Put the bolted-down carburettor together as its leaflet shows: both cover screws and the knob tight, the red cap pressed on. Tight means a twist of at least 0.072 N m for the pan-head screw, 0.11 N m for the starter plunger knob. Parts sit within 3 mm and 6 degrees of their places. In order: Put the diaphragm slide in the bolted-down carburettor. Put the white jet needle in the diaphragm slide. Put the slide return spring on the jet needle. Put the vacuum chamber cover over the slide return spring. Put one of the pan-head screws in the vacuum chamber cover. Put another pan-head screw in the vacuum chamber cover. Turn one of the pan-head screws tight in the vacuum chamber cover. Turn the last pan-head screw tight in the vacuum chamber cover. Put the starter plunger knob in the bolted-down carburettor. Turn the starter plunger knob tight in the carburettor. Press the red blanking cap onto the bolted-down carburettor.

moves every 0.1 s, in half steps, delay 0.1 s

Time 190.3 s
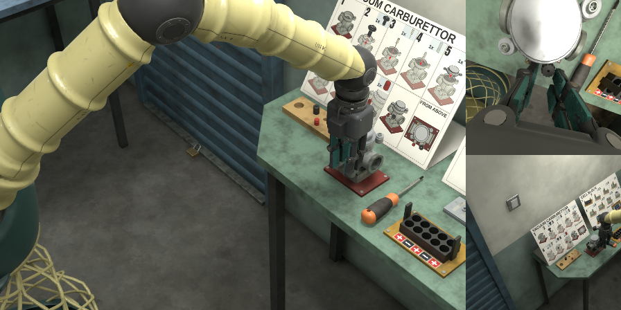C540 R549736520500600500576500435028e472609460

R516498498500388500500e533546433
R514498502500404500470e529544446
R503500498500482500500
R488502501500564500500
R479500506499604498500
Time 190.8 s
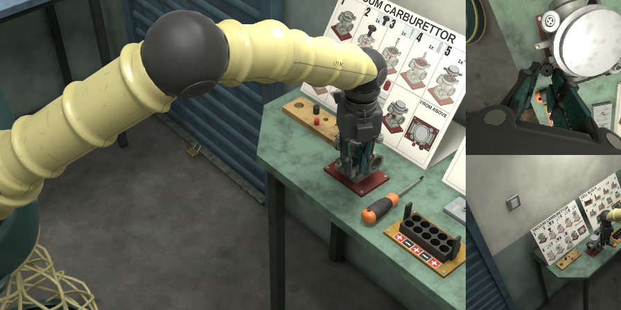C540 R553736519500600500600500506021e478618446

R479500508499612498500
R481500512500614500500e467462572
R487500512498598501514e473472565
R495500504498520501505
R505500494500438500506
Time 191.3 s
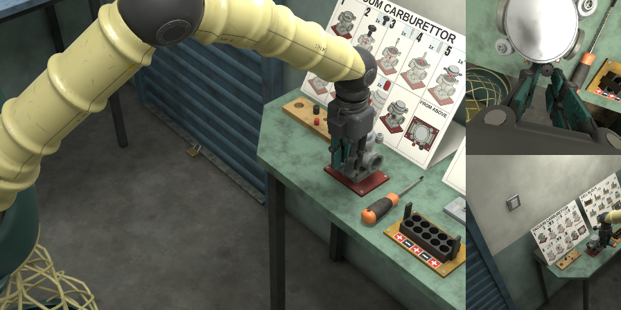C540 R549736521500600500562500422024e470608463

R514500485501398502500
R517500490501390502500
R519498498500388500500
R516498501500404500470e529544448
R502500499500482500500e508512484
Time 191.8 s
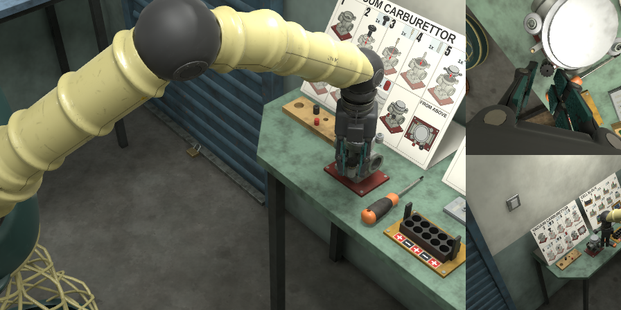C540 R552736519500600500600500493030e477616449

R487502500500564500500
R481500504500604500500
R479500508500614500500
R481500512498614501500
R487500512498598501514e473470570
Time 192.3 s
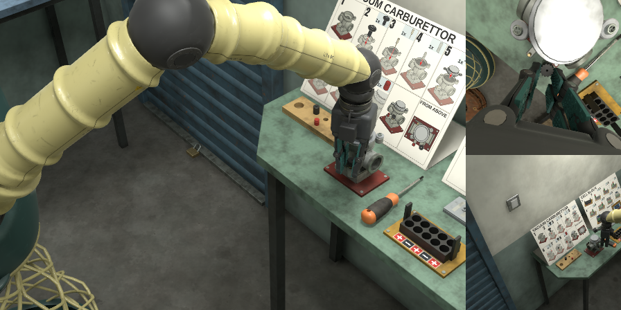C540 R550736519500600501586500449021e474611455

R495500504498520501506e495496514
R505500494498438501510
R512500489500396500500
R514500492500388500500
R515500496500388500500e536550431
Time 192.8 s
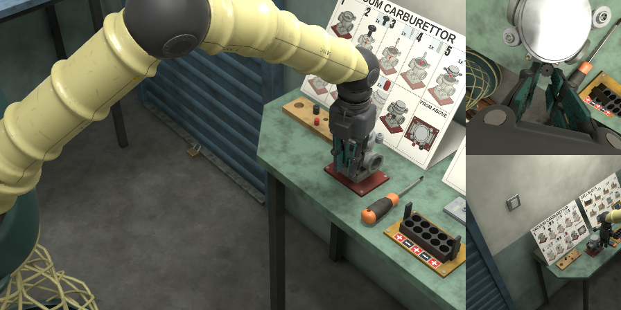C540 R550736519500600500588500452021e474612455

R516500498501404502470
R506502498500480500500
R488500501500564500500
R480498507499604498500
R480498510499614498500
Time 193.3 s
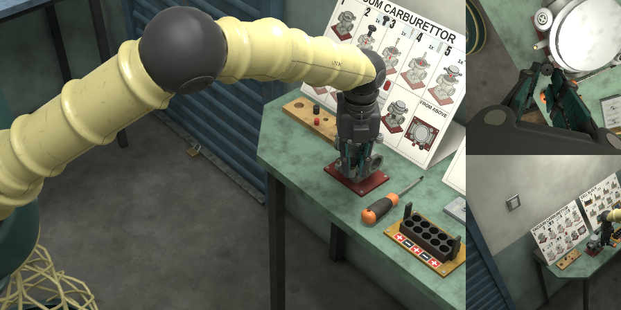C540 R552736519500600500599500489021e477617448

R482498513500614500500e467460572
R488498514500598500515e472470563
R496498505500520500506e495494514
R506498495500436500509
R516500485501396502500
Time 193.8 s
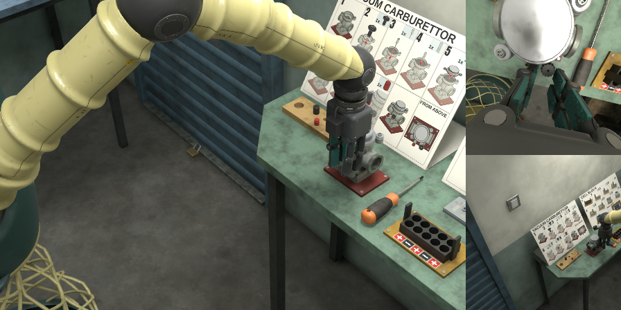C540 R549736521500600500564500423028e471608462

R517500490501390502500
R518498497500388500500e534548435
R516498501500404500470e529544448
R503500500500482500500e506510488
R487502502500564500500
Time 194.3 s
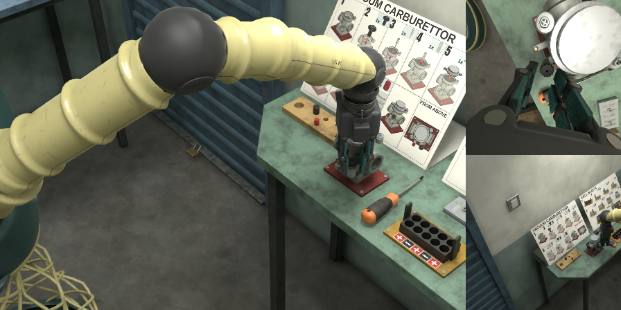C540 R553735519500600500600500509030e479619445

R478498507499604498500
R479496508499610498500
R484498509499612498500
R487500512500596500505e474472562
R495500504498518501500
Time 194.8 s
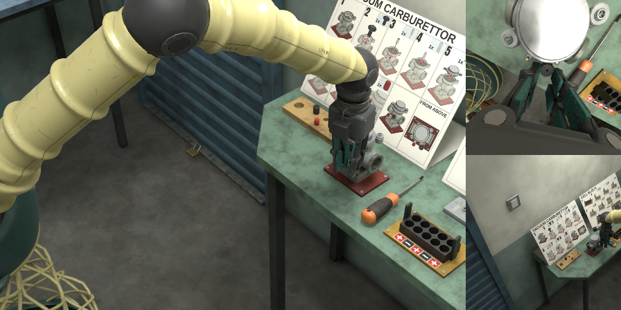C540 R549736520501600500573500432021e472609460

R505500494500434503509
R515500486501396502500
R517500490501388502500
R518498497500386500500
R516500501500404500470e529544448
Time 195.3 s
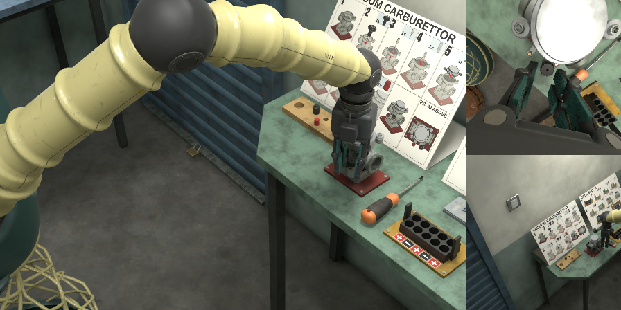C540 R551736519500600500596500471030e476615451

R503500500500482500500
R488500501500564500500
R481498504499604498500
R479500508499612498500
R481500512500614500500e467460570
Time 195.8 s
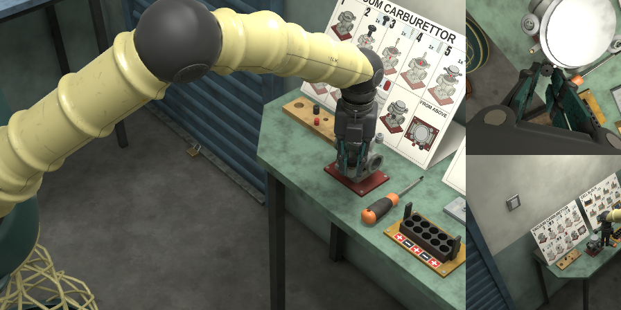C540 R551736519500600500595500468021e476614451

R485498514498606501500
R490498510498566501500
R495498504500524500500
hold
hold
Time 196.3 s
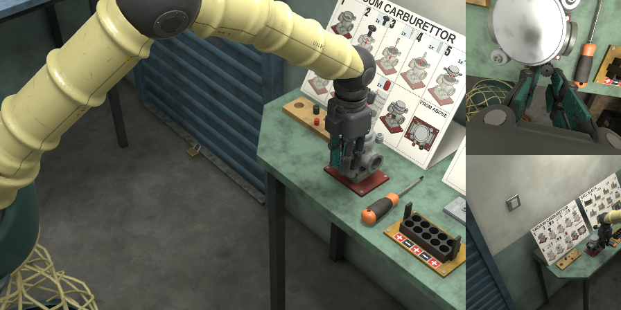C540 R549736521500600500551500414021e470607464

R501498494500456500514
R507498490501408502510
R512498489501390502500
R518500491500388500500e536546428
R518500497500388500500e535550434
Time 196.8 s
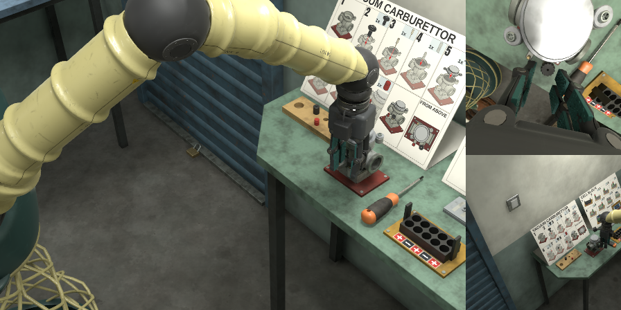C540 R550736519500600500588500452035e474612454

R514500499500404500466e529544451
R503500500500482500500
R487500502500564500500
R479500506500606500500
R479500508500614500500
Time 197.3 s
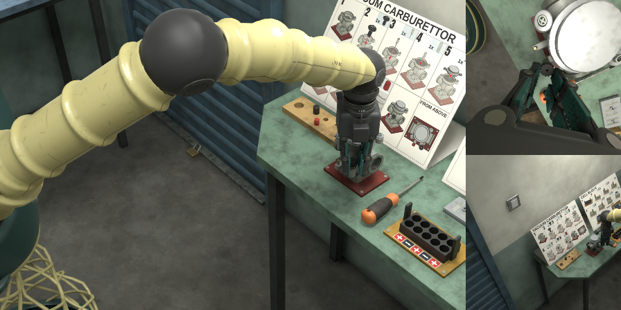C540 R552736519500600500599500489021e478617447

R481500512498614501500e467460572
R487500512498598501514e473470565
R495500504498520501505e495496514
R507498492498436501503
R515500486501396502500
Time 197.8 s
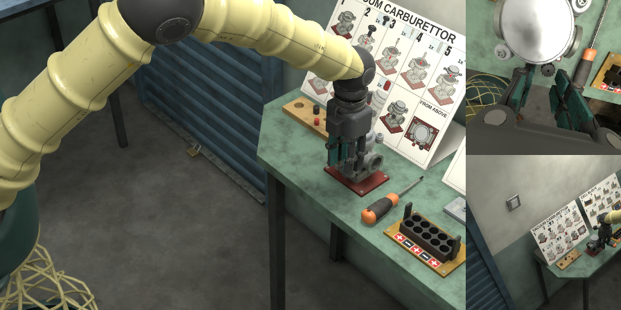C540 R549736521500600500564500423034e471609461

R518500491501388502500
R516500498500390500500
R513498500500404500470e527542450
R502498499500482500500e508510484
R490500500500566500500
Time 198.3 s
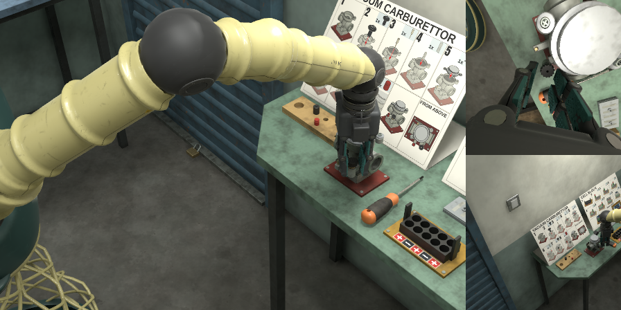C540 R553736519500600500600500509025e479620445

R480502503500606500500
R480502507498612501500
R480502510498614501500
R484502512497606500500e468464574
R489502508498568501500
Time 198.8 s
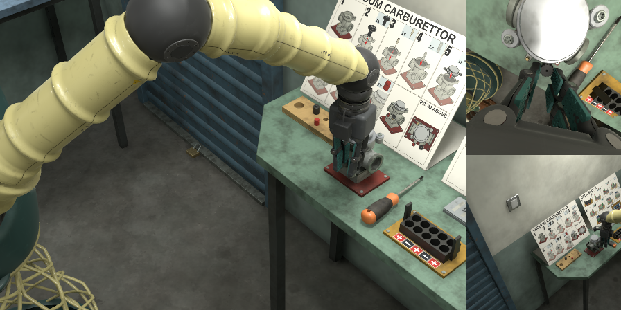C540 R550736520500600501574500433021e472610458

hold
hold
hold
R501500494498456501514
R507500490500408503509
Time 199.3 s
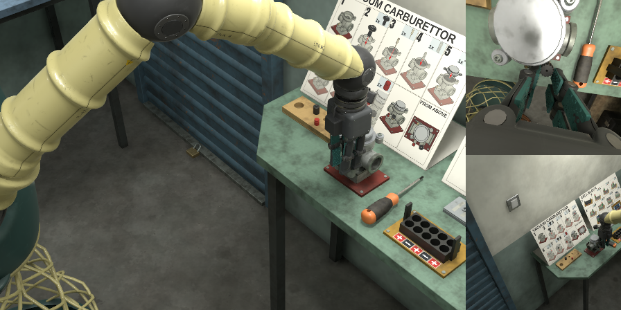C540 R549736521501600500551500414021e470608463

R513500488500390503500
R517502490500390500500
R516500498500390500500e532548436
R513498500500404500470
R504500499500480500500
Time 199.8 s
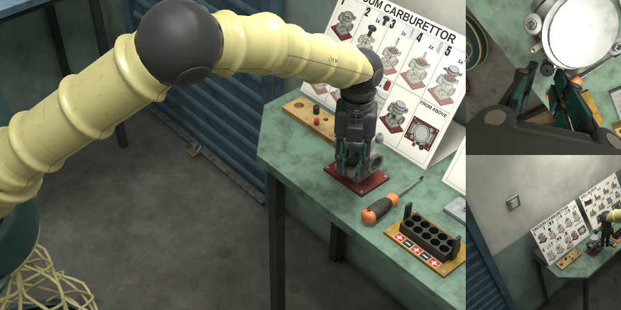C540 R552736519500600500600500492030e478618447

R487500502500564500500
R481500504500604500500
R480500507500614500500e468456561
R481500512498614501500e468458571
R484500512498606501500e471464574
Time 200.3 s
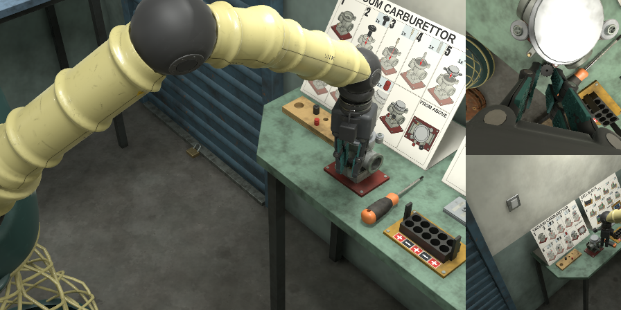C540 R550736520500600501586500450021e474613453

R490500510498566501500e480480550
R495500504498526501500e493494520
hold
hold
R501500494498454501515
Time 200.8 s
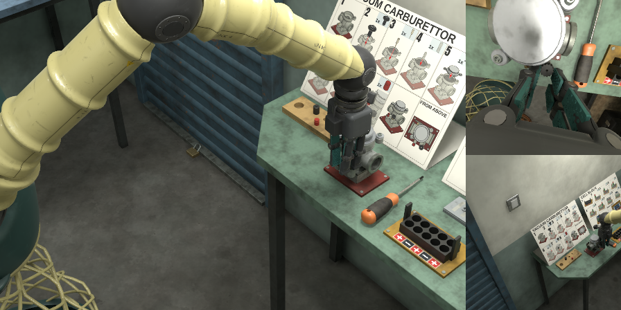C540 R549736521500600500551500414021e470608463

R507500490500408500509
R513500488501390502500
R517500490501388502500
R518500497500388500500e532550436
R514500499500404500470e529546451
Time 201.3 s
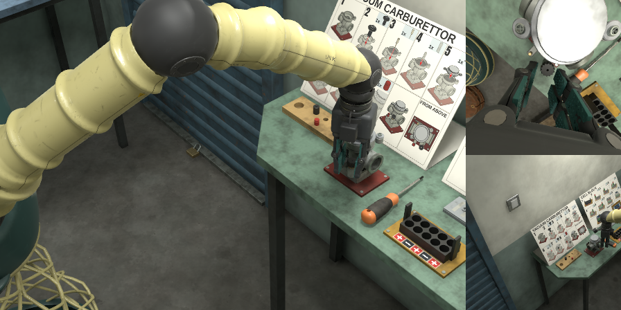C540 R551736519500600500596501472030e476615449

R503498500500482500500e506510491
R487500502500564500500
R479500506499606498500
R479498508497614500500
R481498512498614501500e468456571
